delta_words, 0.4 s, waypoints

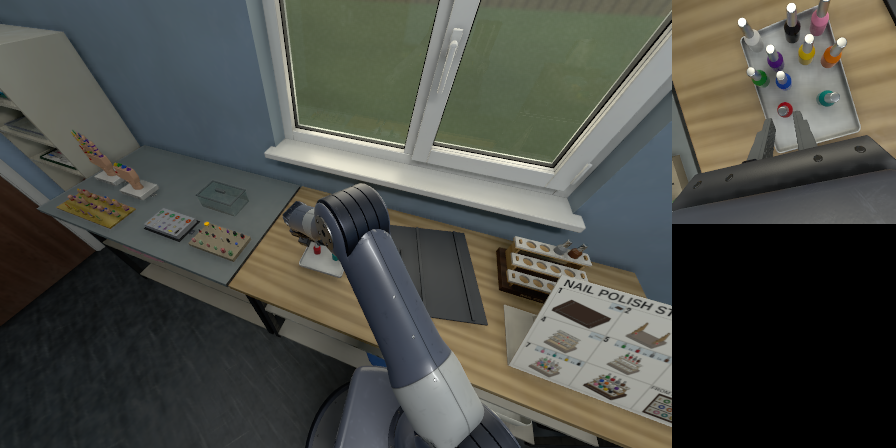R -79 711 545, 12 94 33, 93 0 -35, 28. Base. Camera 810, 0 75 66, 100 0 0

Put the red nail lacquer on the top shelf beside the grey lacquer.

R right 4 down 33 away 12 tipnear 1
